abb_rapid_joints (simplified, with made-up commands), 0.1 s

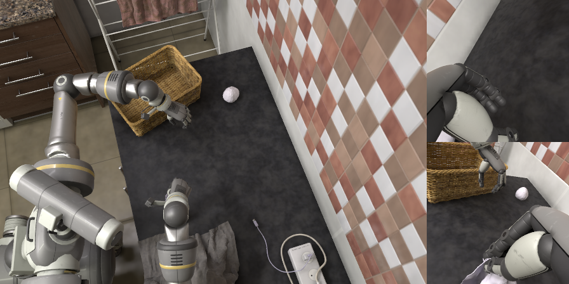R joints 125 21 -65 107 -85 70 -150, 584 117 219, -32 19 -93, 45 89 3, 0, tips 12 32 105, 18 40 105, 4 40 106, -11 38 103, -24 40 92. L joints -46 85 95 115 95 -60 -2, 621 404 133, 0 0 -100, -93 38 0, 28, tips 13 -19 105, 18 -60 105, 3 -60 105, -10 -60 102, -23 -62 92. Torso joints 84. Camera 708 -334 1529, 2 42 -91, 99 -10 -2
T_ROB_R: MoveAbsJ [125.5,20.5,-64.7,107.5,-85.4,70.3,-149.7], v10, fine, tool0;
T_ROB_R: g_MoveTo 0.0;
T_ROB_R: Set_thumb [11.5,32.3,105.2];
T_ROB_R: Set_index [18.1,40.5,105.0];
T_ROB_R: Set_middle [3.6,40.0,106.1];
T_ROB_R: Set_ring [-10.7,38.0,102.5];
T_ROB_R: Set_little [-23.6,39.6,92.0];
T_ROB_L: MoveAbsJ [-45.8,84.8,94.6,115.1,94.7,-60.5,-2.4], v10, fine, tool0;
T_ROB_L: g_MoveTo 27.7;
T_ROB_L: Set_thumb [12.9,-19.4,104.9];
T_ROB_L: Set_index [17.6,-59.6,105.4];
T_ROB_L: Set_middle [3.4,-59.8,105.1];
T_ROB_L: Set_ring [-10.4,-60.4,102.2];
T_ROB_L: Set_little [-23.1,-61.7,91.7];
Set_torso [83.7];

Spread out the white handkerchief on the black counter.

T_ROB_R: MoveAbsJ [128.8,19.1,-66.8,109.7,-89.8,72.3,-150.6], v150, fine, tool0;
T_ROB_R: g_MoveTo 0.2;
T_ROB_R: Set_thumb [14.9,54.6,96.4];
T_ROB_R: Set_index [16.2,28.1,99.8];
T_ROB_R: Set_middle [3.5,33.1,102.5];
T_ROB_R: Set_little [-23.6,39.5,92.0];
T_ROB_L: g_MoveTo 28.1;
T_ROB_L: Set_thumb [13.1,-19.1,104.9];
T_ROB_L: Set_index [17.6,-59.8,105.4];
T_ROB_L: Set_middle [3.5,-59.9,105.1];
T_ROB_L: Set_ring [-10.5,-60.8,102.2];
T_ROB_L: Set_little [-23.2,-61.5,91.7];
